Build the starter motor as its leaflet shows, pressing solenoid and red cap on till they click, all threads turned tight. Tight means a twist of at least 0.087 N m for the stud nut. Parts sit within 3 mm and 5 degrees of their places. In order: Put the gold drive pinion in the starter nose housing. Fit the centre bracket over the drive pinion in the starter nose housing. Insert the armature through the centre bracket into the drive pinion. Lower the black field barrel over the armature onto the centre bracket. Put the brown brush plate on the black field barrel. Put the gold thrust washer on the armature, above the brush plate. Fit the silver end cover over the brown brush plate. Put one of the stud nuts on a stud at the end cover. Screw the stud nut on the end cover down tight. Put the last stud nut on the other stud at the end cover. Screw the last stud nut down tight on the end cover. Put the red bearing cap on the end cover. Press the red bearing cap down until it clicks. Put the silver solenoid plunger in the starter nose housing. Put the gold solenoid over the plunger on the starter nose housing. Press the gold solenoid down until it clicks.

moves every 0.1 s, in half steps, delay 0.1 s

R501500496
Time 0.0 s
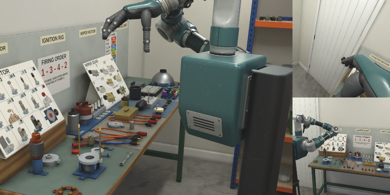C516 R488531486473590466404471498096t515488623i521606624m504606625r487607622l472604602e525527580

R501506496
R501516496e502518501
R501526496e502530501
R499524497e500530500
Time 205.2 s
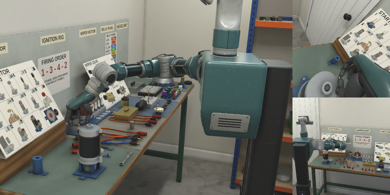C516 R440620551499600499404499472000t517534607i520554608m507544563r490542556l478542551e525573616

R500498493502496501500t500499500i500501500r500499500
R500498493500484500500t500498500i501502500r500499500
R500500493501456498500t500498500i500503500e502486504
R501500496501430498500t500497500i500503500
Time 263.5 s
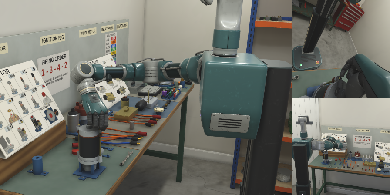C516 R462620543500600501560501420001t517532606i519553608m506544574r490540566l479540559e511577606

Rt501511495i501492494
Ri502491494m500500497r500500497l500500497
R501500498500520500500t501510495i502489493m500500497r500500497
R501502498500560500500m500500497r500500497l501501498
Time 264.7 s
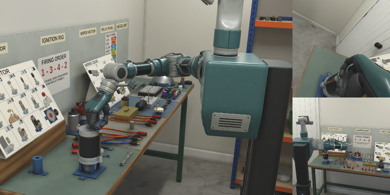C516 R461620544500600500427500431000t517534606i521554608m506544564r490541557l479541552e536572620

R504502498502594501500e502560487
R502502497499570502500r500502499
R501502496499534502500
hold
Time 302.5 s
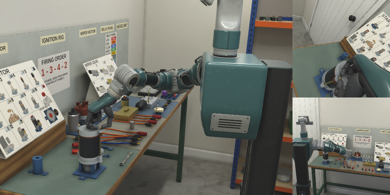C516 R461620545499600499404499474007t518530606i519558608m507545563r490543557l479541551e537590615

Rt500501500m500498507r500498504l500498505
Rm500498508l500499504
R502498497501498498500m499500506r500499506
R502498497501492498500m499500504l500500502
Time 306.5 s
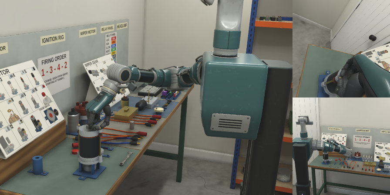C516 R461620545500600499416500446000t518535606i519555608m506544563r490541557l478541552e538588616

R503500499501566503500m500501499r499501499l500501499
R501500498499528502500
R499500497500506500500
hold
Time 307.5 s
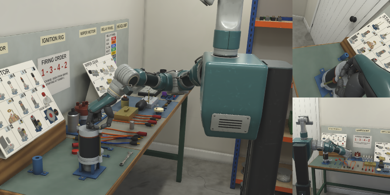C516 R461620545499600499405499468001t518534606i519555608m506545562r490542556l478542551e537591615

R502500494501418498500t500497500i499503500
R502498494500400500500t500495500i499506500m500500501r500500501l500500501
R500498493500396500500t500498500i499506499m500499505r500500503l500498503
R500498493498396499500t500501500m500499506r500499504l501497505
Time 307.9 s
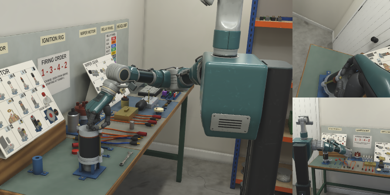C516 R461620544500600501444501417009t518529606i518561608m506545564r490542557l478542552e535588615

R503500492498396499500m500500506r500499507l500499503
R505498493498396499500m500500506l501498503
R507498493500394500500i500499500m500500502r500500504l501499503
R506500495500394500500m500500502r500500502
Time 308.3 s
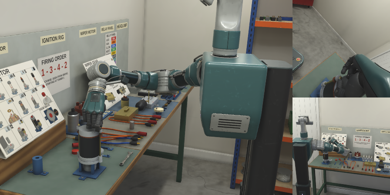C516 R461620543500600501517501401007t518531606i518563608m506544571r490540564l479539557e521590608

R506502495500402500500m500500502r500500502e430490457
R505502496501438498500l500500502e457486475
Rm500500502
hold
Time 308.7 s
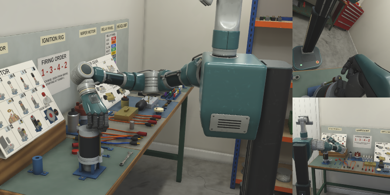C516 R462621543500600501559501420006t518532606i518563608m506544573r490540566l479539559e511589602

R503498499500500500500m500500501
hold
hold
hold
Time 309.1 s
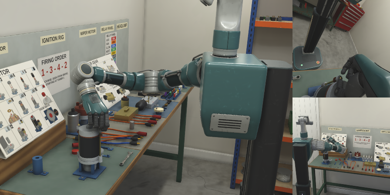C516 R462621543500600501559501420006t518532606i518563608m506543574r490540566l479539560e511589602

hold
R502500497
hold
R501500496
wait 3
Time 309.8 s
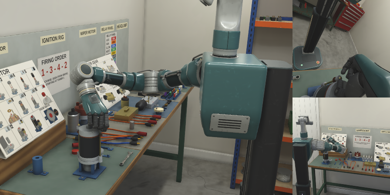C516 R461621543500600501559501420006t518532606i518563608m506543574r490540566l479539560e511589601

Rt500505500i501495500
hold
Rt500501500i501495500
Rt500498500i500495500
Ri500495500
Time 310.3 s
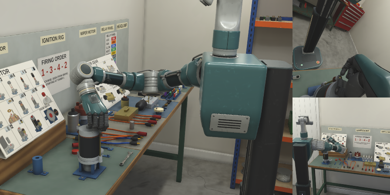C516 R461621543500600501559501419002t518534606i519557608m506543574r490540566l479539560e511589601

Ri500495500
Rt500502499i500499499
Rt500504498i500498498m500500499r500500498l500501499
R500500500502524501500m500500497r500500497l501501498
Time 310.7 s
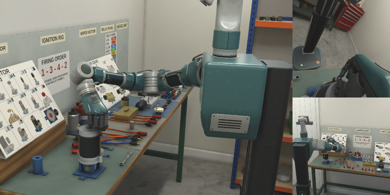C516 R462621543500600501559501420001t518533606i519554608m506543574r490540566l479539559e511589601

R500500500502564501500t500504499i501496498l501500498
R500500500501594503500i501495498m500500497r500500497l500500498
R500500500499606502500t500504498i501494497m500500497l500500498
R500500500499608502500t501505498i501493497m500500497r500501497l500500498
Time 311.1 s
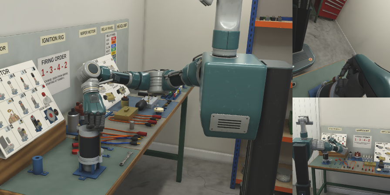C516 R461621543500600501515501401000t517534606i519555608m506544570r490540563l479539557e523589610

R500500500499608502500t501506497i501493496l500501498
R500500500501606503500i502492496m500500498r500501498
R502500501501604503500t502507496i502492495r500501498l500501498
R503500499499602502500e533512505
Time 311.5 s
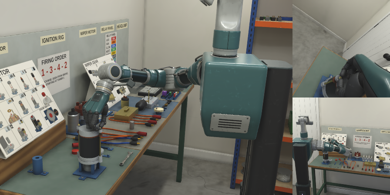C516 R460620544500600500442500419000t517534607i519555608m506544567r490541560l478540555e536586616

R503502499500602500500t502508495i501491494m500501498r500501498
R504500498499588502500
R502500497501550503500t502510495i501489494m500501498r500500498l500501499
hold
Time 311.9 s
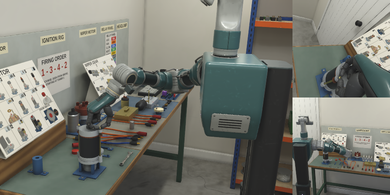C516 R461620545499600499404499471001t517534607i520555608m506545565r490542558l478541553e537591615

hold
Rt501511494i502489493m500500498r499501499l500500499
R501500498500500500500
hold
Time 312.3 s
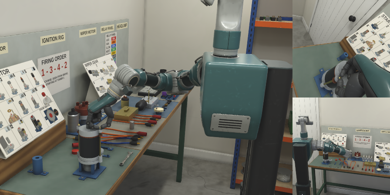C516 R461620545499600499404498473001t518534607i520554609m506545563r490543557l478542552e537591615

hold
hold
Rt501508496i499492495
R502500494t500502499i499498499
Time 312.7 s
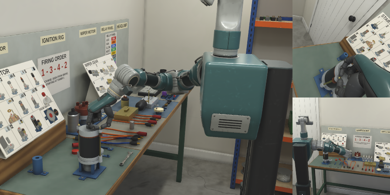C516 R460620545499600499404498473001t518534607i521554609m506545563r489543556l478542552e537591615

R500500493t500499500i500501500
Rt500498500
Rt501497500i501503500
Rt501497500i501503500
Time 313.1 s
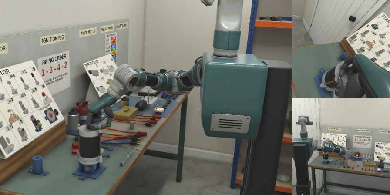C516 R460620545499600499404498473003t518532607i522555609m506545563r489543556l478542552e536591615

R502500497t501495501i500508500m500499503r500499502l500500501
Rt500496500i498506500m500499507r500500504l501498503
Rt500499499m500498507r500499504l501497504
Rt499503499i497501499m500500506l501499505
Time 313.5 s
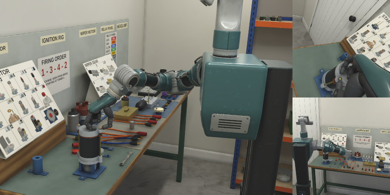C516 R460620545499600499404498473011t518527607i520562609m506543569r490542560l478540554e536591615

R502498497501498498500t499504499m500500505r501497504
R502498497501494498500r501498504l501500503
R499498497500480500500t500502500i499500500l500500502
R499498497500446500500m500500501r500500502
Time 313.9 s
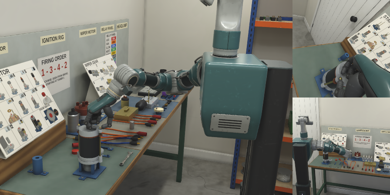C516 R460620544500600499406499467007t517531606i518563608m506543573r491540564l479539559e537590615

R501498496500414500500l500500501
R502498494500400500500r500500501
R502498494500398500500
R501498491498396499500
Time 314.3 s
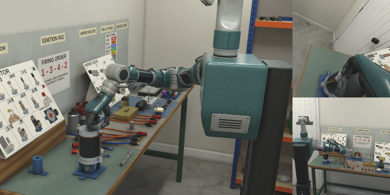C516 R461620544500600501446501416006t517532606i518563608m506543574r491540565l478539559e534588615

R503498492498394499500
R505498493500394500500
R505500493500396500500
R506500495500396500500
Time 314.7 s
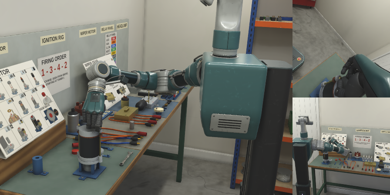C516 R461621543500600501519501402006t517532606i518563608m506543574r491540566l479539559e520590607

R506502495500406500500
R505500496501442498500
R504500498501478498500
hold
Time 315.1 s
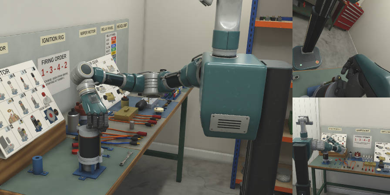C516 R461621543500600501560500420006t518532606i518563608m506543574r491540566l479539559e511590601

hold
hold
hold
Rt500505500i501495500
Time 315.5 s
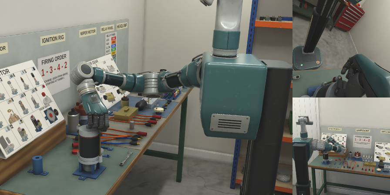C516 R461621543500600501560501420006t518532606i518563608m506543574r491540566l479539559e511590601

hold
Rt500499500i501495500
Ri500495500
Ri500495500
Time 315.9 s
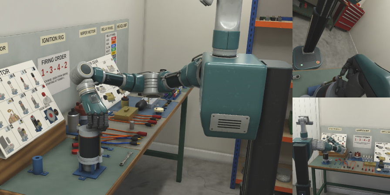C516 R461621543500600501559501420003t517532607i519557608m506543574r491540566l479539559e511590601

Ri500495500
Rt500502499i500498499
Rt501505498i501497497m500500498r499501499l500500499
R500500500502528501500i501497497m500500497r500501498l500500498
R498500499502570501500i501496498r500500498l501500497
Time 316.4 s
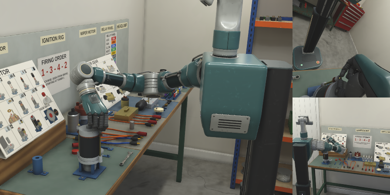C516 R461621543500600501558501419001t518533606i519554608m507543573r490540565l478539559e512590602

R500500500499598502500t500504498i501495498m500500497r500500497e574498551
R500500500499606502500i501494498l500501498
R502502501499608502500t501505497i501493497m500500497r500501498l500501498
R500502500501608503500
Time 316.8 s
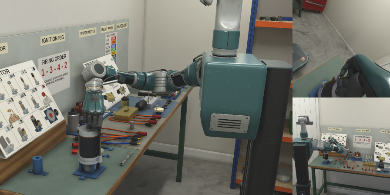C516 R460621544500600501493501400000t516534606i519554608m507543569r490540562l479540556e528589612

R503502499502606501500t502506497i501493496m500501498r500501498l500500498
R503502499499604502500
R504502498499602502500t502507496i501492495m500501498r499501498l500501498
R504502498499602502500
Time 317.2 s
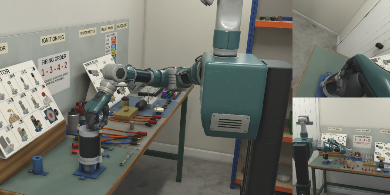C516 R460620545500600500426500432000t516534606i519554608m507544567r490542560l478540554e537587616

R502500497499584502500t503509495i502491494m500500498r500501498
R502500494501546503500
Rt503510494i502490494m500500498r500501498l500500499
hold
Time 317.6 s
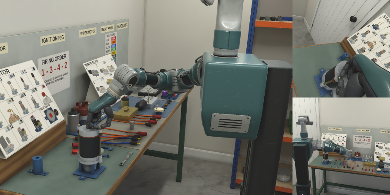C516 R461620545499600499404499474000t516534607i519554608m507544565r490543558l478541553e536590615

hold
R501498496
hold
hold
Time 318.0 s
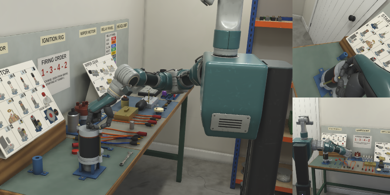C516 R460620545499600499404499474000t517534607i520554608m507545564r490543557l478541552e536590615

hold
hold
R502498497
Rt503511494m500501499r500500499l500501499
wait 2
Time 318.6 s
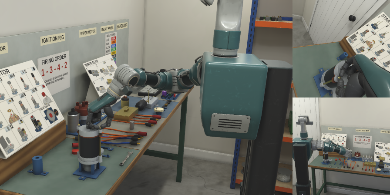C516 R460620545499600499404499473000t517534607i520554608m507546563r490543556l478542551e537589615

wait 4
Rt503508496i500493496
R502500494t501502499i500498499
R501502491t500499500i500501500
Rt500498500i500502500
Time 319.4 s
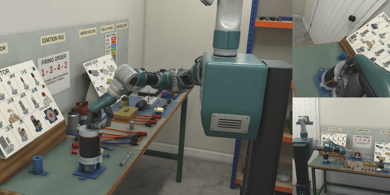C516 R460620545499600499404498474001t517534607i520554608m507545563r490543556l478542551e536590615

Rt500497500i500503500
Ri500503500
Rt501495501i500507500m500499502r500499502l500499501
Rt501496500i499506500m500498506l500499502
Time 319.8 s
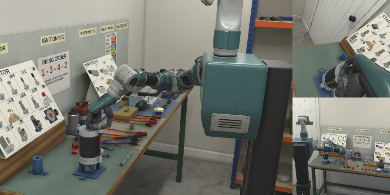C516 R460620545499600499404499473005t516531607i520557608m507545563r490543556l478542551e536590615

Ri498504500m500498507r500498506l501498505
Rt501502499m500499507r500499504l501499503
R502498497500498500500t501504500m500500505l501499505
R502498497500494500500m500500504r500500502l501499504
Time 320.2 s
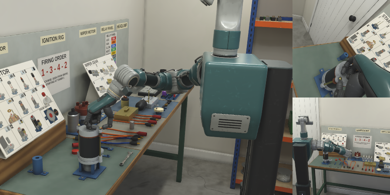C516 R460620545499600499404499473009t517529607i518562608m507543571r490541561l478540555e536590615

R501496498500482500500t500502500
R501498496501446498500r500500502
R502498494501414498500r500500502l500500501
R501498496498400499500r500500502
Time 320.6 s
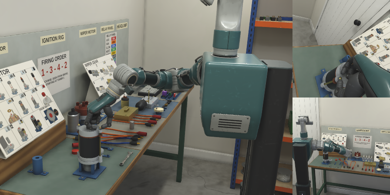C516 R461620544500600500414500449006t518531607i518562608m507543574r490541564l479539559e537587616

R499498494498396499500
R500500493498396499500r500499501
R503500492500396500500
R506498492500396500500r500500501
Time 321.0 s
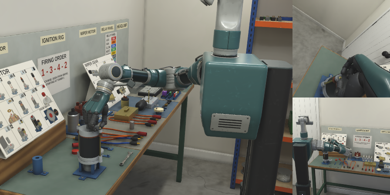C516 R460621544501600501471501404006t518532607i518562608m507543574r490540566l479539560e528588612

R507498493498394499500
R506500495498394499500
R505502496500406500500
R504500498502442501500
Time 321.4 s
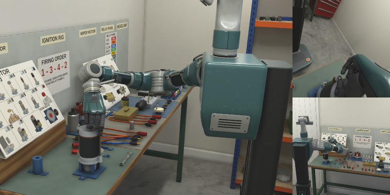C516 R461621543500600500545500411006t518532607i518562608m507543574r490540566l479539560e513590603

hold
hold
hold
R502500497501500498500t500503500i500496500
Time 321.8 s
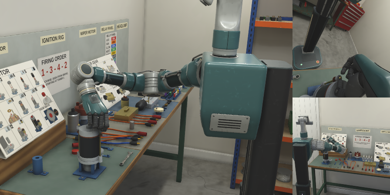C516 R462621543500600501559501419006t518532607i518562608m507543574r490540566l479539560e512590601

R501500496t500505500i500495500
Ri500495500
Rt500499500i501495500
Ri501495500
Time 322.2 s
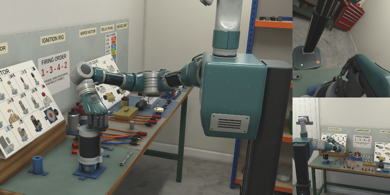C516 R461621543500600501559501419001t518534607i518557608m507543574r490540566l479539560e511590601

Ri501495500
Rt500503498i500497498r500500499
Rt500505498m500500498r500500498l500500499
Rt500506498i500497498r500500497l500500498
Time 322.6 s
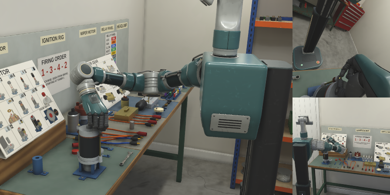C516 R461621543500600501559501419000t518534606i519554608m507543574r490540565l479539559e511590601

R501500498500502500500i501496498m500500497
R502500497500504500500l501500498
R502500497500506500500t501505498i501495497m500500498r500501499
R504500498500506500500i501494497r500501498l500501498
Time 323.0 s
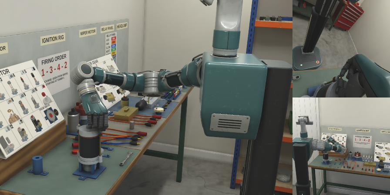C516 R461621543501600501557501418000t517534606i519555608m507543571r490541563l479539557e512590601

Rt501506497i501493496m500501498
R502502497500504500500
R502502497500508500500t501508497i501492496m500500498r500500499
R501500498502518501500
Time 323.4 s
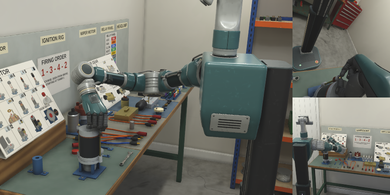C516 R461621543501600501554500416000t517534606i519555608m507544569r490541561l478540556e512590602

R501502498502550501500t501509496i502491495r500500498l501500499e538498529
R500502500501584503500
R500502500499600502500t501510495i502490494m500501499l500500498
R499502502500602500500
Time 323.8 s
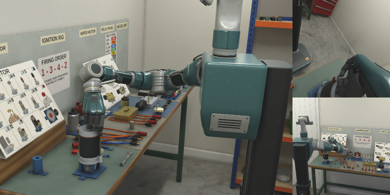C516 R461621543500600501506501400000t517534607i519555609m507544568r490541560l479540554e523589610

R502502501500602500500t502511494i502489492m500500498r499501499
R502502501501602503500
R502502501501602503500t502513494i503488492m500500498r500501499l500501499
R502502501499602502500
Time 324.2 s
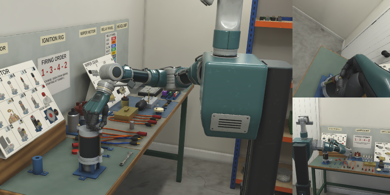C516 R460621544500600500438500422000t518534606i519555608m507544566r490542559l478541553e536586616

R503502499499604502500t502514493i503487491r500501498
R503500499499594502500
R501500498499558502500t502515492i503486490m500500499l501500499
hold
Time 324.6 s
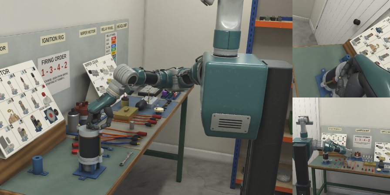C516 R461620545499600499404499471000t517534606i519554608m507544565r490543557l478541552e537589616

R501500496502504501500i503485489m500501498r500500499
hold
hold
R502500497
hold
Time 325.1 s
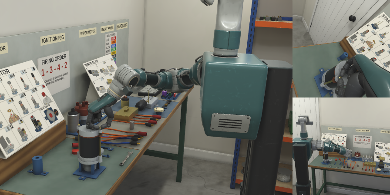C516 R461620545499600499404499473000t518534606i519555608m507545563r490543556l479541552e537589616

hold
hold
R502498497
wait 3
Rt502514493i502486490l500501499
Rt501507497i501493496
Rt500499500i499500500l500500501
Ri500501500l500499501
Rt500498500i500502500
R501500498t500497500i500503500
